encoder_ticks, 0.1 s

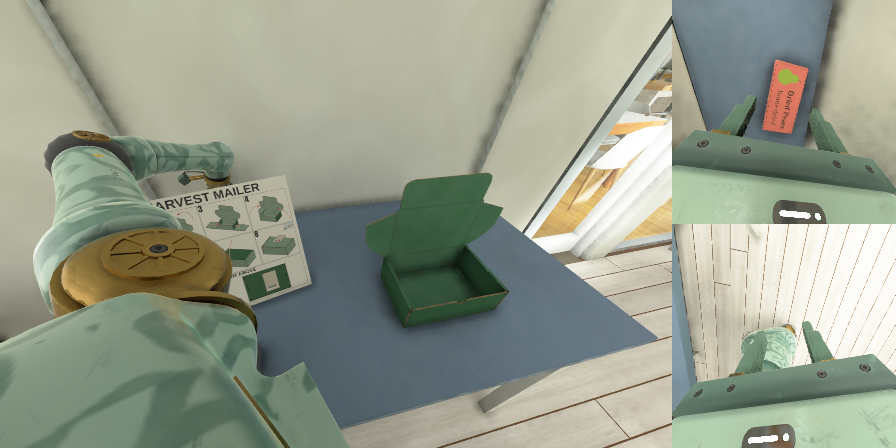R joints 81 64 -72 138 114 -114 109, 393 -245 133, 15 1 -99, 0 -100 -1, 50. L joints 77 106 -93 70 113 -84 142, 187 784 79, -20 19 -96, 48 87 8, 75. Torso joints 258. Base. Head 54 39. Camera 150 70 523, 45 63 -63, 81 -58 0
2975,2778,1229,3615,3341,753,3288,50,2924,3255,994,2843,3338,1093,3669,75,258,0,0,2048,2667,2491

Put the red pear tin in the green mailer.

2974,2778,1229,3615,3341,753,3288,50,2911,3211,927,2788,3350,1179,3631,75,258,0,0,2048,2667,2491
